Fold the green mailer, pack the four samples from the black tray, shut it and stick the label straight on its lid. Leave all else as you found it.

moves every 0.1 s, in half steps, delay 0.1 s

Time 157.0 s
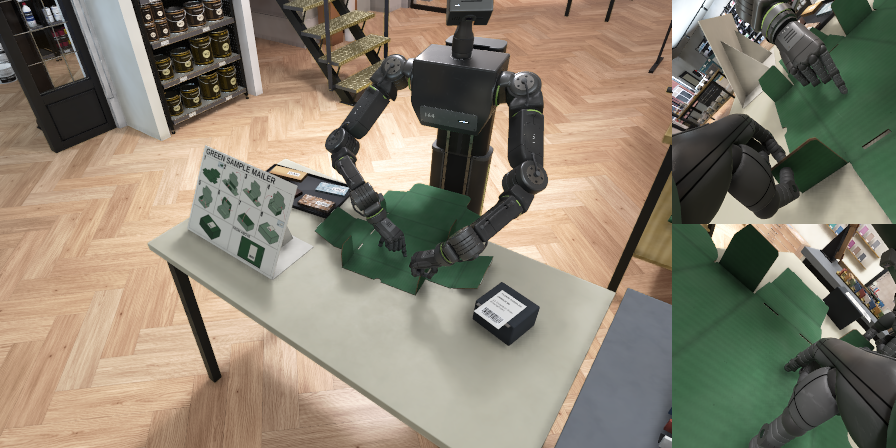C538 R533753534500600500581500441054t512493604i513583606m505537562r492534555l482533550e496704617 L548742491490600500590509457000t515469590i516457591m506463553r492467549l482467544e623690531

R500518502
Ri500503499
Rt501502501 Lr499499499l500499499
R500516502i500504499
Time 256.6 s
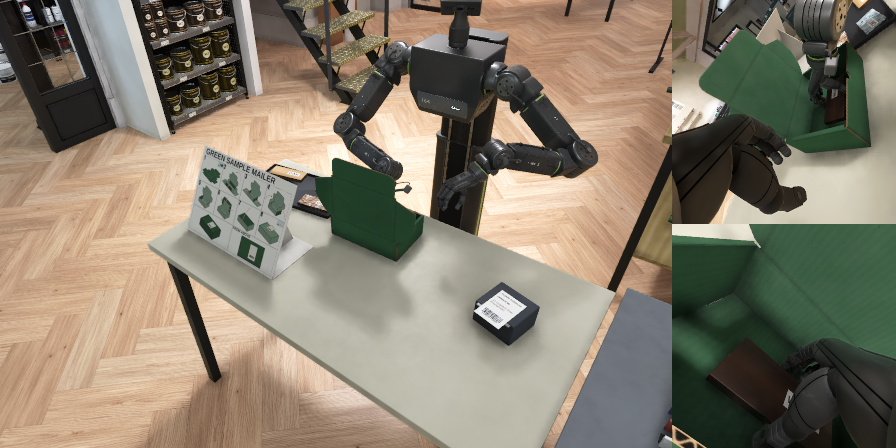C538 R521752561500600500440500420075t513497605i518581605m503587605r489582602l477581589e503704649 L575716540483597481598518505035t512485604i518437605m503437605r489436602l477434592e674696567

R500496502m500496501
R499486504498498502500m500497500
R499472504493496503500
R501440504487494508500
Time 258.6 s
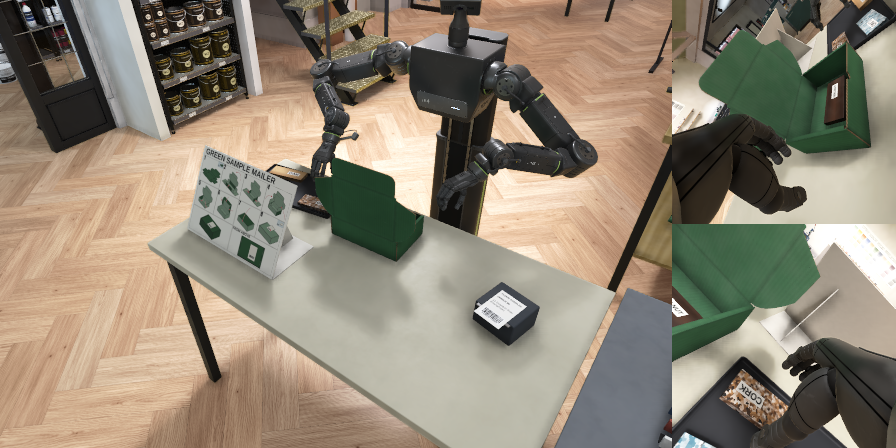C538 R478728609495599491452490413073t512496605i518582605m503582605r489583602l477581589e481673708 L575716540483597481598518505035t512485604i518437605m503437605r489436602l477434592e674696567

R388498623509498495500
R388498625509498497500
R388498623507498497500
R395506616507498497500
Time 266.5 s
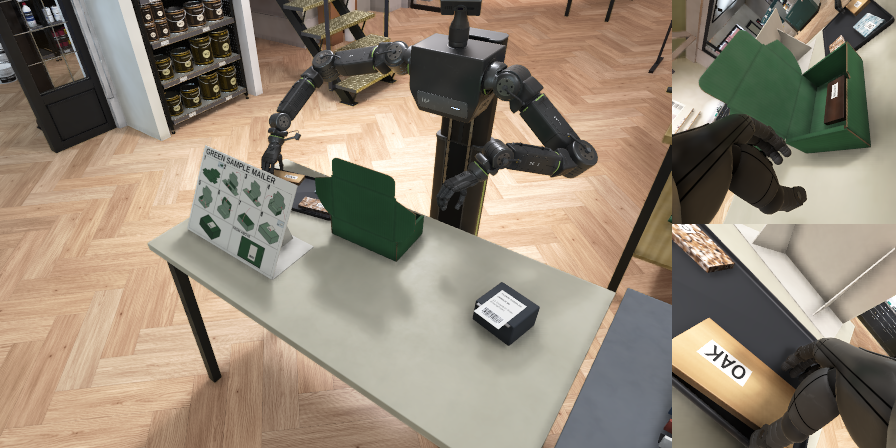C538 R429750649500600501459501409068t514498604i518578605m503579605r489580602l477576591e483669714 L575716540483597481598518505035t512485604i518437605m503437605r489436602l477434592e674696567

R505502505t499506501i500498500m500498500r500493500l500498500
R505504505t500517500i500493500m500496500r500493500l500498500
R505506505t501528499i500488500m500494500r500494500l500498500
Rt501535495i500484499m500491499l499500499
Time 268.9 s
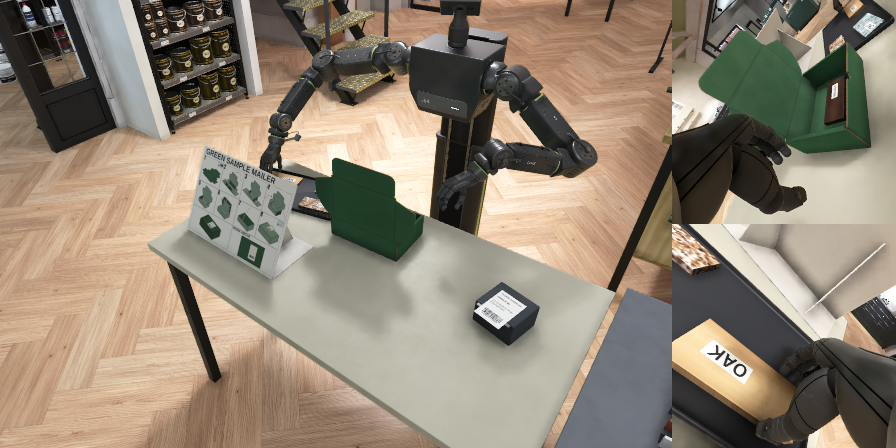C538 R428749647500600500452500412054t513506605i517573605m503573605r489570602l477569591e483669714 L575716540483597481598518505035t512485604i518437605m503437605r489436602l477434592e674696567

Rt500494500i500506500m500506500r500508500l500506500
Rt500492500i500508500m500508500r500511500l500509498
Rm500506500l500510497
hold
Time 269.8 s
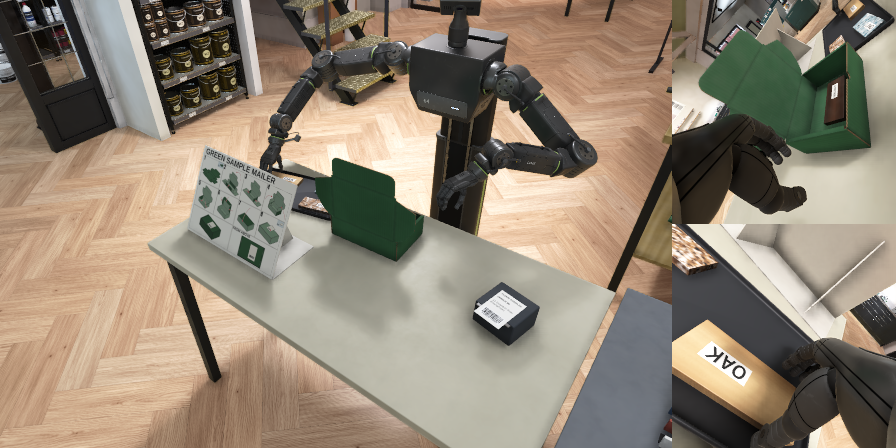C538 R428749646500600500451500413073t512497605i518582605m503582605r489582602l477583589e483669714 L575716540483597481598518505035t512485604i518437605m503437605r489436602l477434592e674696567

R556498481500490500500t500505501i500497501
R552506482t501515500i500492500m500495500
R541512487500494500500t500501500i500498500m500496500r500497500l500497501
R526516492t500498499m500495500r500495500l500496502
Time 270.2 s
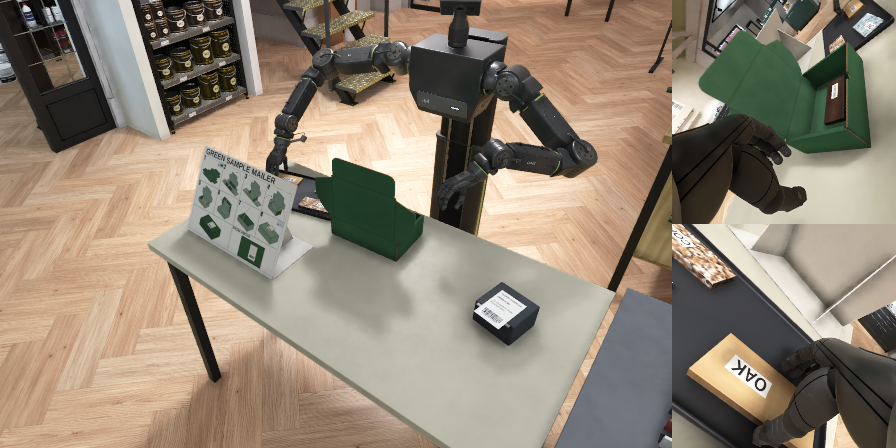C538 R434749644500600500455500411066t513501605i517579606m503580605r489580602l477581589e483667715 L575716540483597481598518505035t512485604i518437605m503437605r489436602l477434592e674696567

R513514496t500490499i500504499m500495500
Rm500495500r500495500l500495501
Rm500495500r500495500l500493501
Rm500495500r500495500l500494500
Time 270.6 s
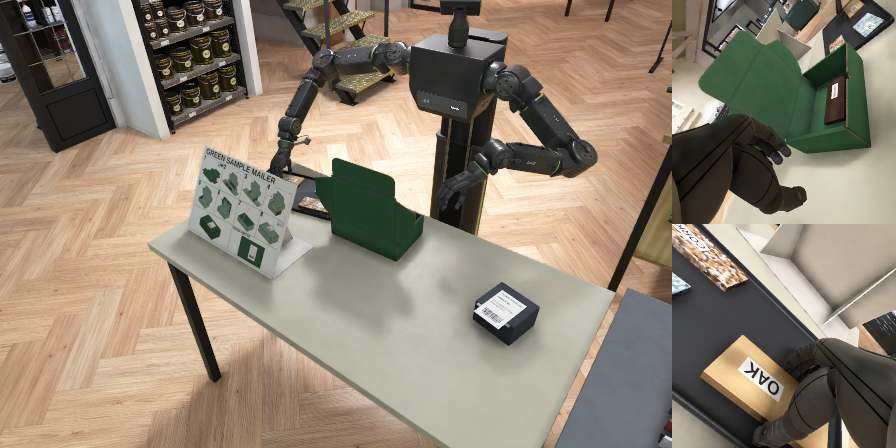C538 R438752643500600500456500410064t513500605i518579605m503573605r489575602l477576591e483668715 L575716540483597481598518505035t512485604i518437605m503437605r489436602l477434592e674696567

Rt500499500i500501500m500495500r500495500l500495500
Rt500499500m500495500r500495500l500495500
R502498502m500495500r500495500l500494500
R502490502t500499500m500495500r500495500l500494500
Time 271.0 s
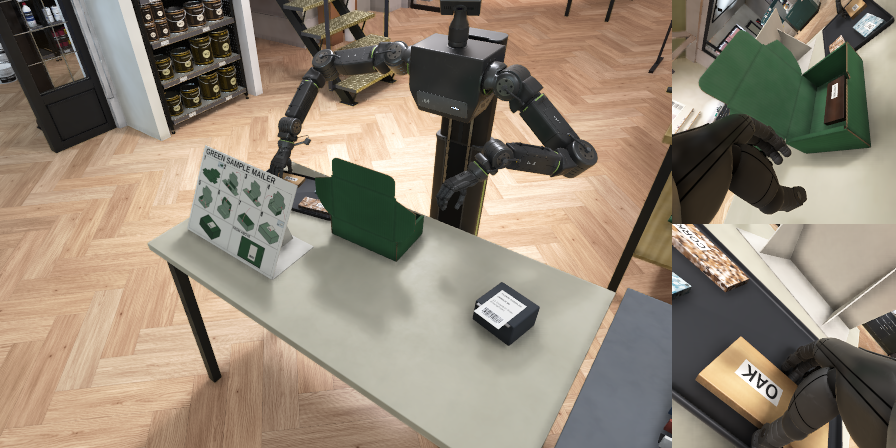C538 R438752643500600500456500410064t512498605i518580605m503568605r489569602l477568592e483668715 L575716540483597481598518505035t512485604i518437605m503437605r489436602l477434592e674696567

R502478502m500495500r500495500l500495500
R502454500t500503500i500497500m500499499r500501500l500504500
R502434500t500516501i500491501m500497499r500503500
R502426500t501529500i500485501m500495498
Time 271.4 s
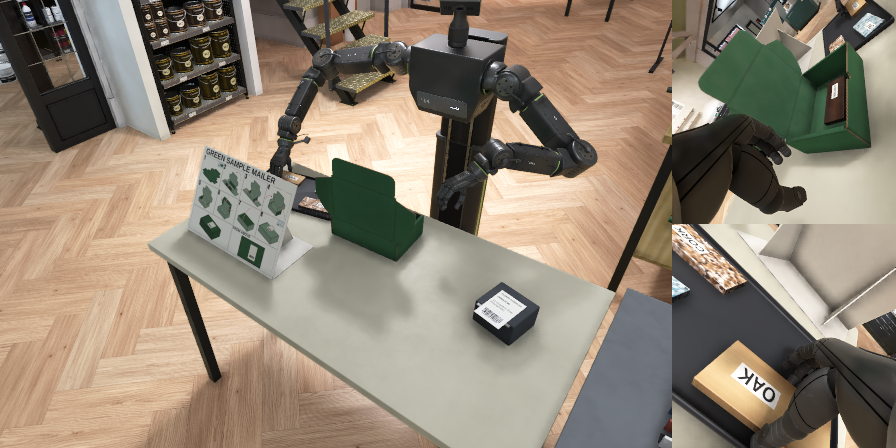C538 R438750643500600500456500410063t513496605i518580605m503564606r489564602l477563592e483667716 L575716540483597481598518505035t512485604i518437605m503437605r489436602l477434592e674696567

R504430501t501531499i500485501m501491498r500499500
R502448500t500526499i500490500m501487497r501494499
Rt499525497i500490499m501483496l500499500
Rt498525497r501493499
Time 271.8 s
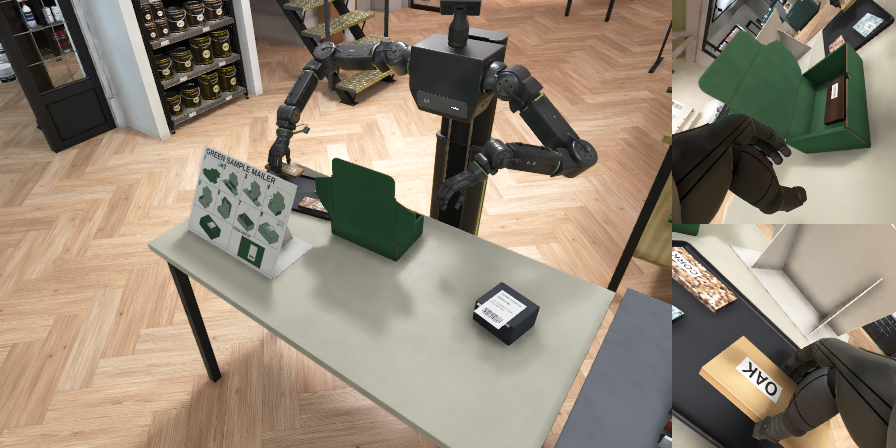C538 R438739643500600500456500410052t514505606i518570606m503569606r489568602l477568592e484662719 L575716540483597481598518505035t512485604i518437605m503437605r489436602l477434592e674696567

hold
Rt498527497i499493499m501485496r500494499
hold
R504496501
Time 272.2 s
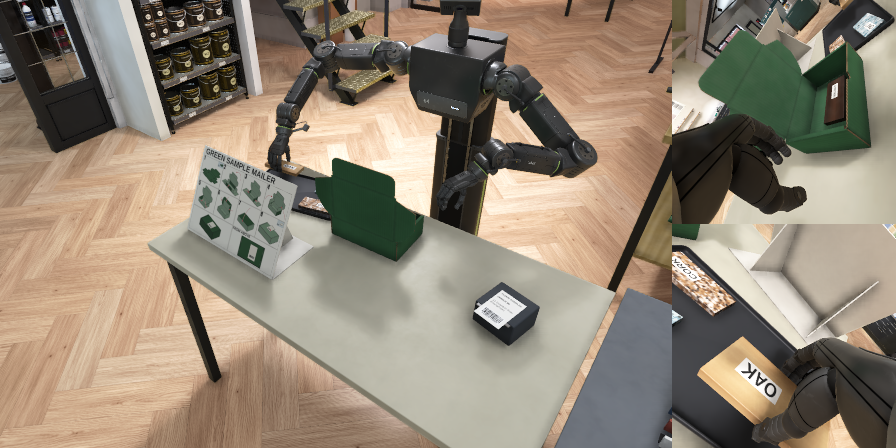C538 R438738643500600500456500410052t514503606i518568606m503567606r490566602l477567592e484662720 L575716540483597481598518505035t512485604i518437605m503437605r489436602l477434592e674696567

R509484497
R516468490t497527497
R531448475498500502500
R550438456
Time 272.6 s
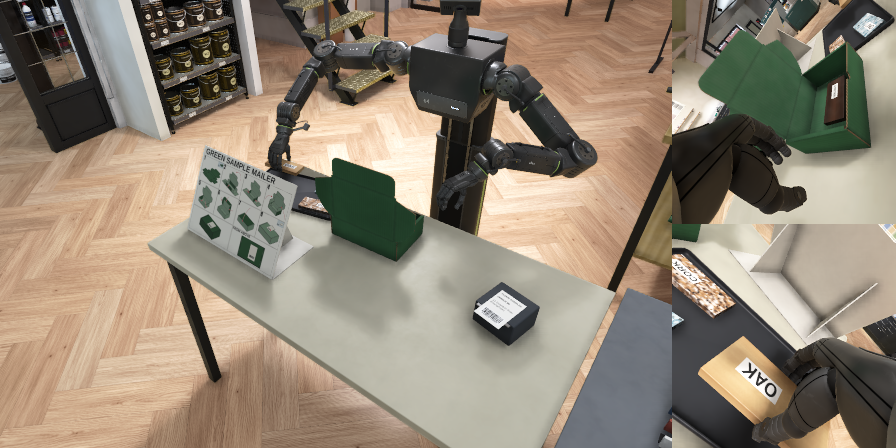C538 R439736642500600500456500410052t514503606i517568606m503567606r489566602l477567592e485661720 L575716540483597481598518505035t512485604i518437605m503437605r489436602l477434592e674696567

R574444433495500503500
R594460412495502503500
R611476397493504503500t496527497i500493500
R618488388491504505500e478536448
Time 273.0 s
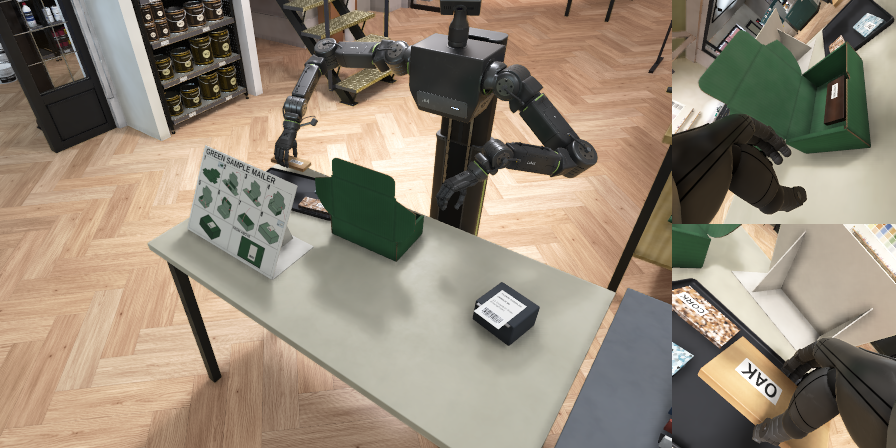C538 R448728633499600499456498410052t514503605i517568606m503567606r489566602l477567592e485660720 L575716540483597481598518505035t512485604i518437605m503437605r489436602l477434592e674696567

R623494385489504504500
R625496383489504504500
R625496383489504504500
R625496381489504504500
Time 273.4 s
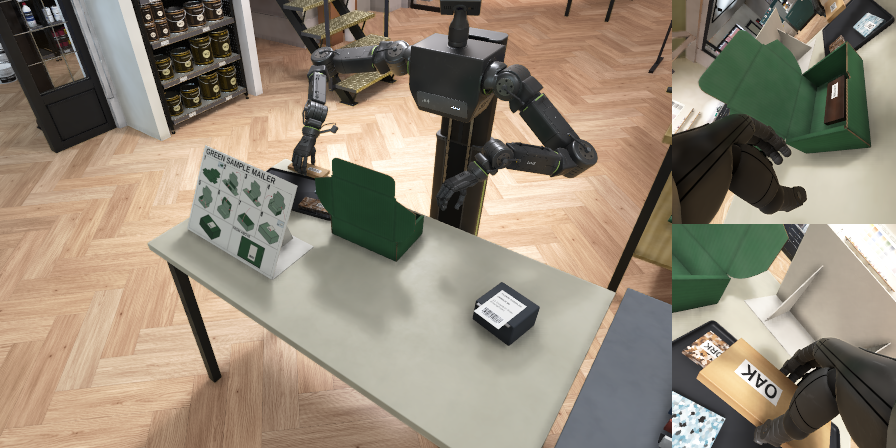C538 R466727615496600495454494411052t512503605i517568606m503567606r489566602l477567592e481666712 L575716540483597481598518505035t512485604i518437605m503437605r489436602l477434592e674696567

R625496381489504504500
R625498381489504504500
R625498383489504504500e513576362
R625498383489504504500e524570354
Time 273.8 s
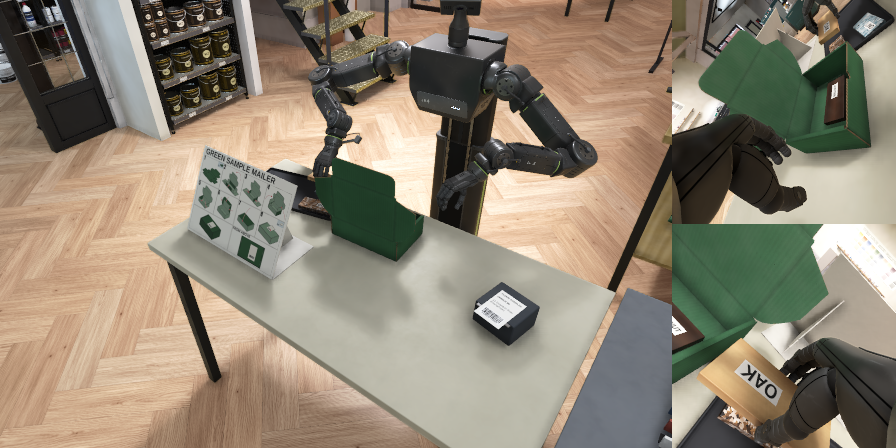C538 R485727596494599490453488413052t512503605i517568606m503567606r489566602l477567592e479679694 L575716540483597481598518505035t512485604i518437605m503437605r489436602l477434592e674696567

R623496383489504504500e535562350
R625498383491504505500
R618504390493504503500
R608514399496506501500
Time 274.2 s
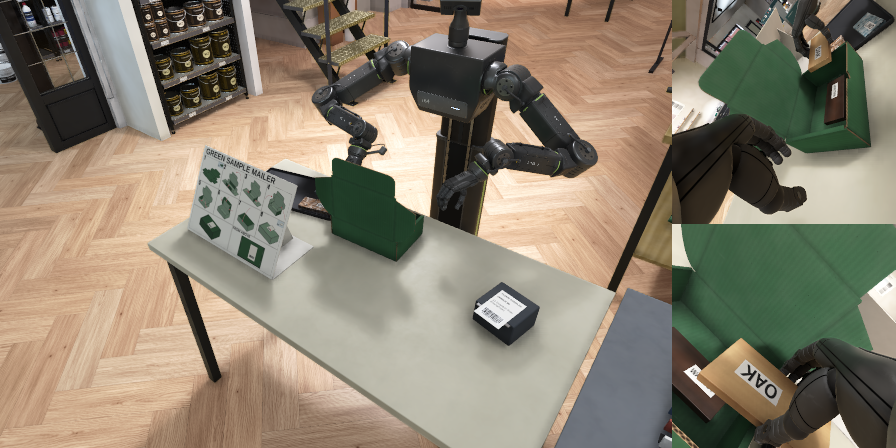C538 R504727577491599485451483415052t512503605i517568606m503567606r489566602l477567592e484690671 L575716540483597481598518505035t512485604i518437605m503437605r489436602l477434592e674696567

R586538421503508496500
R560562443512512490500e561530417
R534582467521514485500
R515590484523514484500
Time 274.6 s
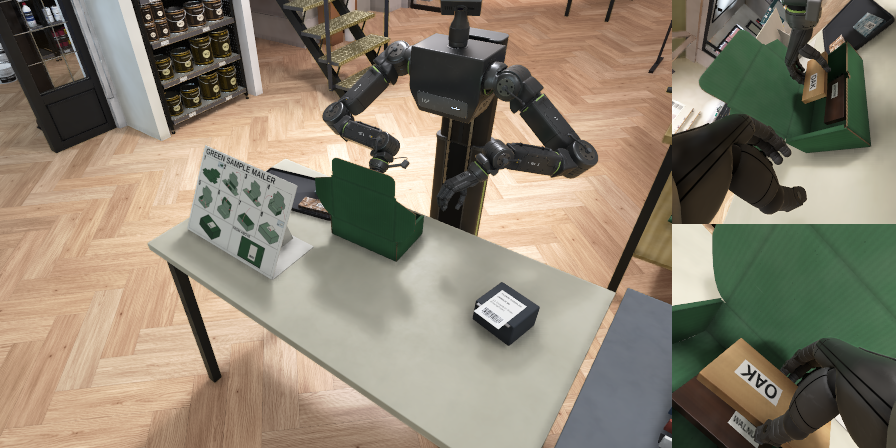C538 R517730563491598485448483416052t512503605i517568606m503567606r489566602l477567592e494697653 L575716539483597481598518505035t512485604i518437605m503437605r489436602l477434592e674696567

R505582495520512487500t499528497i500494499
R500566500514508490500
R500544502
R499526504505502497500
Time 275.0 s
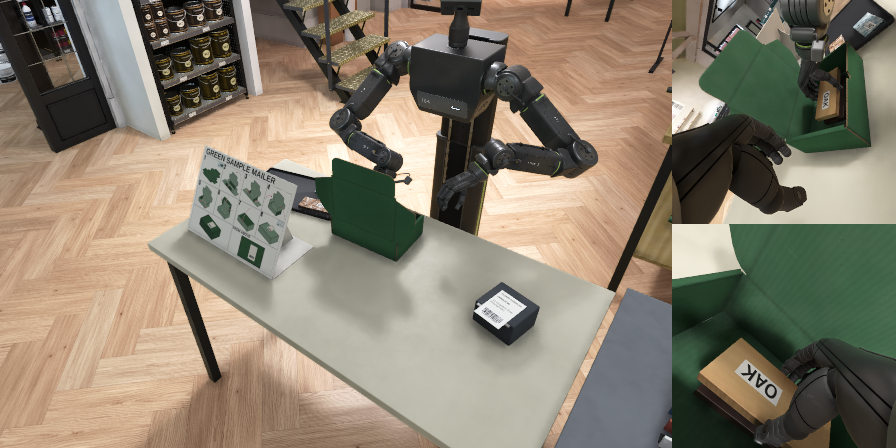C538 R521745560499600498441498420052t512503605i517568606m503567606r489566602l477567592e500700648 L575716540483597481598518505035t512485604i518437605m503437605r489436602l477434592e674696567

R499512504
hold
hold
hold
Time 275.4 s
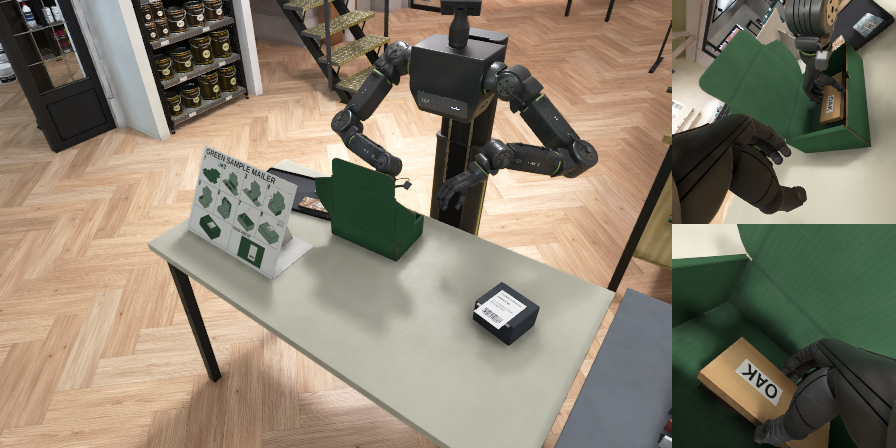C538 R521748561500600500440500420052t512503605i518568606m503567606r489566602l477567592e501701648 L575716540483597481598518505035t512485604i518437605m503437605r489436602l477434592e674696567

hold
hold
hold
R497498504
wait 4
R500500502
R500502502t500521499i500496500m500489498r500496500
Rt500507500i500498500m500496499r500499500
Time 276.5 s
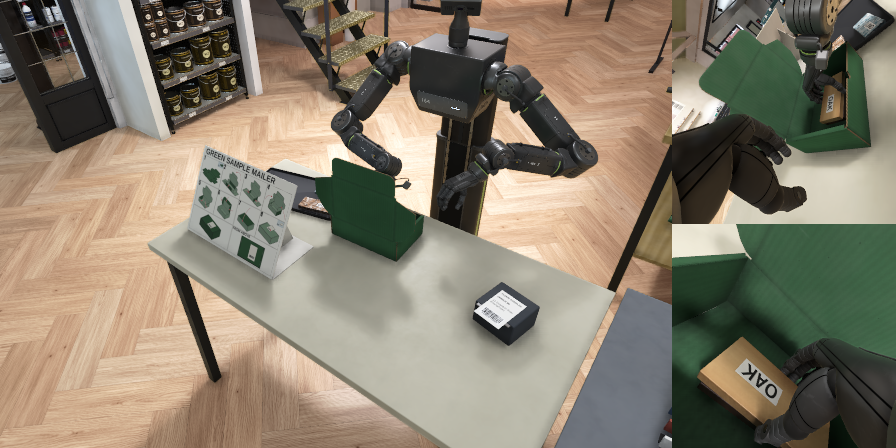C538 R520748561500600500440500420052t512503605i518568606m503567606r489566602l477567592e500701648 L575716540483597481598518505035t512485604i518437605m503437605r489436602l477434592e674696567

R499504504t500499500i500501500m500501500r500501500l500501500
Rt499499500i500501500r500501500l500502500
R499500504t499499500i500502500m500502500r500502500l500503500
R501492504498500502500t499499501i500503500m500502500r500503500l500503500
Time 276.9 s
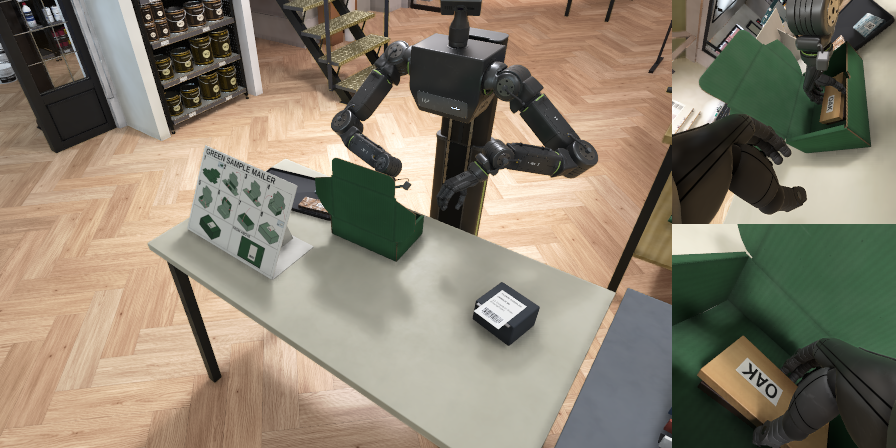C538 R520749561500600500440500420056t513500605i518569606m503568606r489568602l477569592e501701648 L575716540483597481598518505035t512485604i518437605m503437605r489436602l477434592e674696567

R501478504493498505500t499497500i500504500m500504500r500504500l500503500
R501448504486492510500l500503500e481484507
R499420506480488513500t501498500i500507500m500507500r500507500l500507499e469476513
R489402514475486516500m500508500r500508500l500508498e459470528
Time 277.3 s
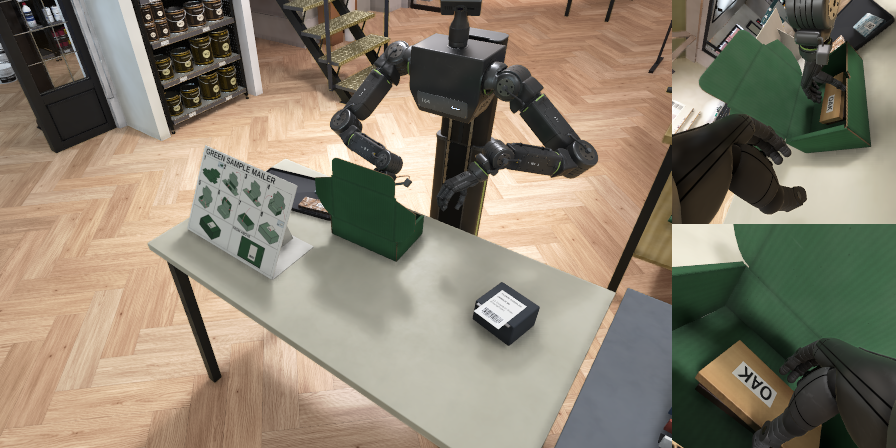C538 R520745561497600496442495419062t512498605i518573606m503572606r489572602l477573592e500701649 L575716540483597481598518505035t512485604i518437605m503437605r489436602l477434592e674696567

R471400528475484516500t501500499e450466544
R441420549482484511500t500502499e439462571
R411446570491486507500t500503499e433458598
R386472588498488502500e431452622
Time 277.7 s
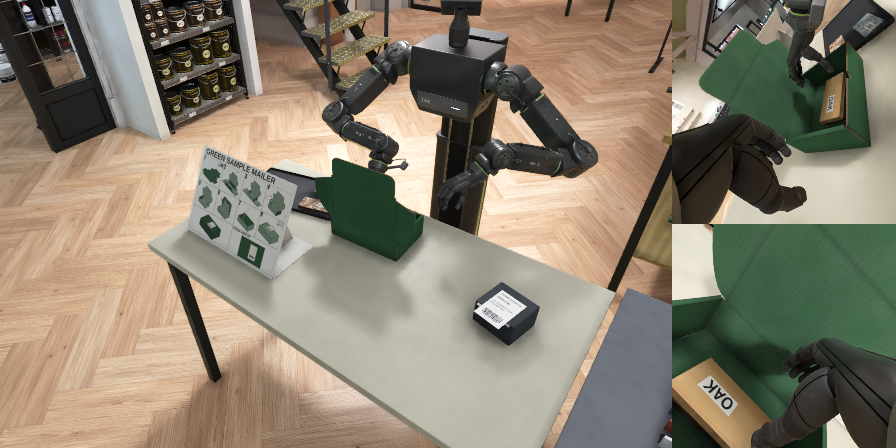C538 R515730565490598484450481416068t513499605i518578606m503579606r489579602l478578590e492696655 L575716540483597481598518505035t512485604i518437605m503437605r489436602l477434592e674696567

R370486598502490500500t500501500e437444635
R361494602504490499500e448438641
R361500604507492497500e459430637
R368508599509492495500
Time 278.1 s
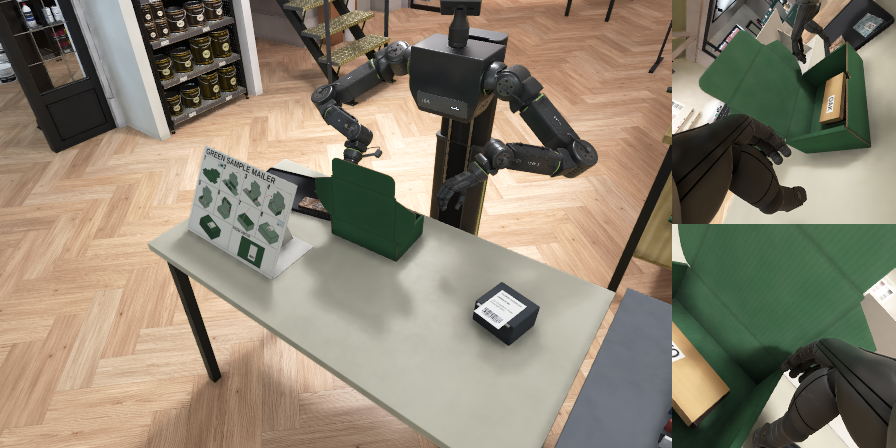C538 R495728579491598484455481413066t513500605i518578606m503579606r489579602l478579590e482688675 L575716540483597481598518505035t512485604i518437605m503437605r489436602l477434592e674696567

R380520589511494494500
R401538573518496491500
R424552554522498490500
R447554536522498490500
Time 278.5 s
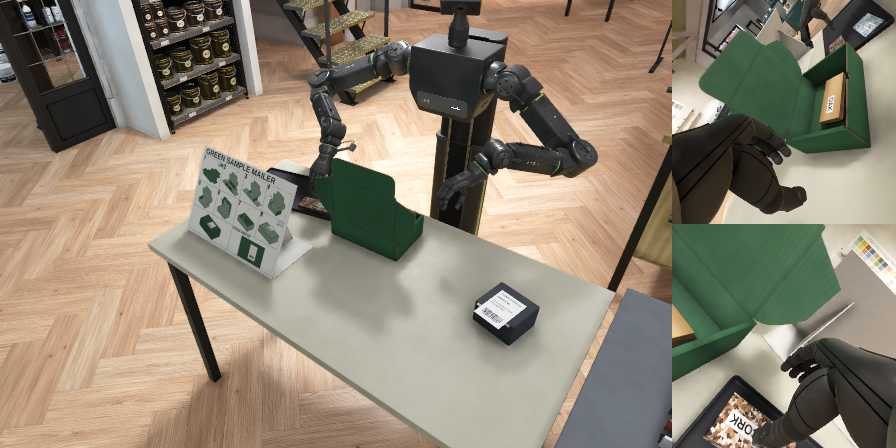C538 R477732593495599490457489410066t513500605i518579606m503579606r489579602l478579590e479679692 L575716540483597481598518505035t512485604i518437605m503437605r489436602l477434592e674696567

R468546521517500493500
R484528511511500496500
R495514507
hold
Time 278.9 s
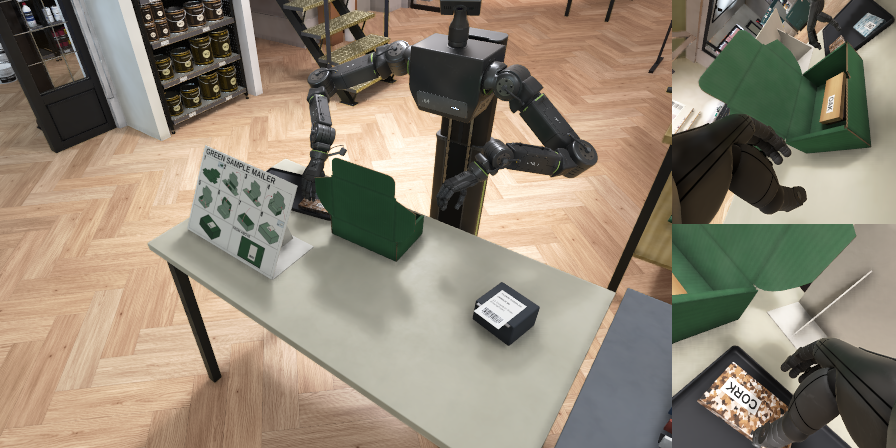C538 R472739597500600499457499409066t513500605i518579606m503579606r489579602l478579590e479678692 L575716540483597481598518505035t512485604i518437605m503437605r489436602l477434592e674696567

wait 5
R502498500
hold
hold
R504512501
R504526501
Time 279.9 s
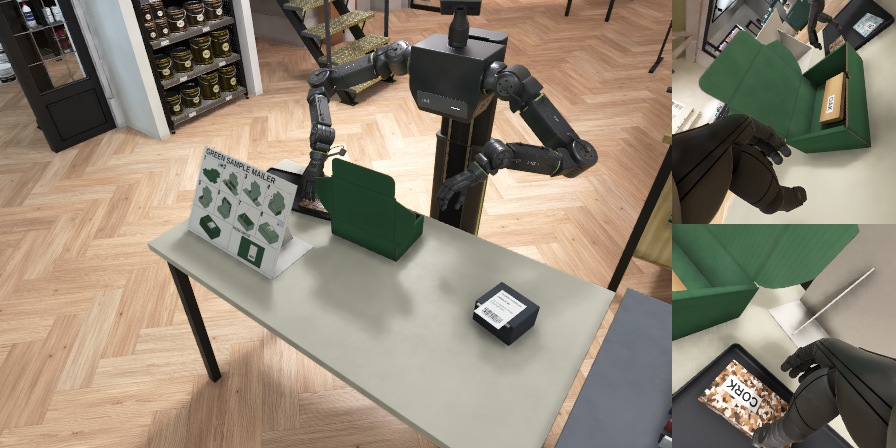C538 R472739597500600500457500410066t513500605i518579606m503579606r489579602l478579590e479678692 L575716540483597481598518505035t512485604i518437605m503437605r489436602l477434592e674696567

R506544501
R506554501
R506554503
R504548503t500502500m500498500r500498500l499497501
